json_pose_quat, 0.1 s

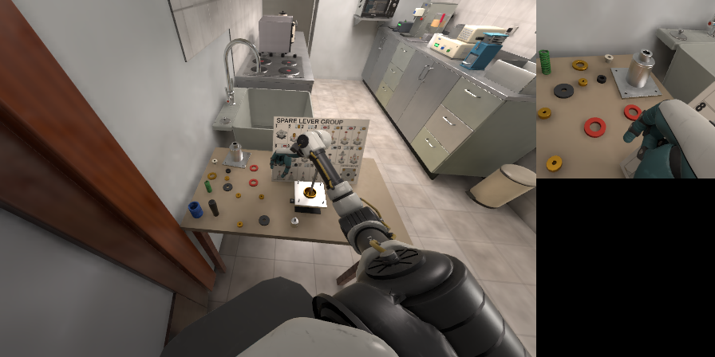R 536 -349 118, -7 35 -93, 97 22 1, 35, tips 15 12 125, 15 80 125, 6 44 74, -10 40 66, -22 39 59. Base. Head -29 46. Camera 84 -44 672, 58 -33 -75, -48 -88 2
{"arm": {"position": [0.536, -0.349, 0.118], "rotation": [0.140, -0.612, -0.769, -0.118], "gripper": 0.035, "thumb": [0.015, 0.012, 0.125], "index": [0.015, 0.080, 0.125], "middle": [0.006, 0.044, 0.074], "ring": [-0.010, 0.040, 0.066], "little": [-0.022, 0.039, 0.059]}, "base": [0.000, 0.000, 0.000], "head": [-0.499, 0.800]}

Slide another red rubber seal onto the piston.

{"arm": {"position": [0.569, -0.313, 0.111], "rotation": [0.115, -0.681, -0.713, -0.124], "gripper": 0.036, "index": [0.015, 0.082, 0.125], "ring": [-0.010, 0.040, 0.067], "little": [-0.021, 0.039, 0.059]}}
